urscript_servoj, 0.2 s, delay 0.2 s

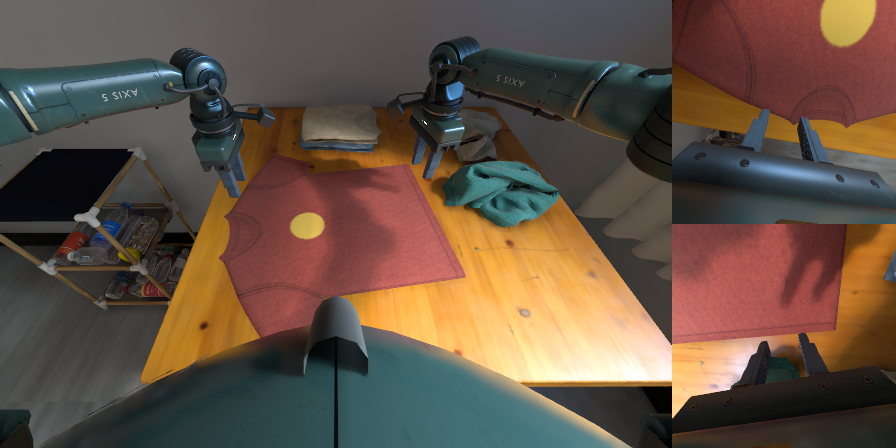R joints 92 25 -100 60 -84 83 -72, 594 -189 820, 0 0 -100, 96 29 0, 40. L joints 94 36 -101 81 -85 82 -46, 537 202 821, -1 0 -100, -100 1 1, 40. Torso joints 280. Base. Head 0 50. Camera 106 0 1203, 64 0 -77, 0 -100 0
servoj([1.6058, 0.4408, -1.7392, 1.0558, -1.4616, 1.4540, -1.2556]) # right
rq_move(161) # right
servoj([1.6458, 0.6295, -1.7701, 1.4126, -1.4760, 1.4330, -0.8103]) # left
rq_move(161) # left
set_torso([0.280])
set_base([0.000, 0.000, 0.0000])
set_head([0.0001, 0.8712])

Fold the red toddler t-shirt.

servoj([1.5751, 0.3893, -1.7436, 0.9675, -1.4677, 1.4266, -1.1525]) # right
servoj([1.6159, 0.6189, -1.7796, 1.3792, -1.4885, 1.4030, -0.6683]) # left
set_base([0.000, 0.000, -0.0002])
set_head([0.0011, 0.8709])
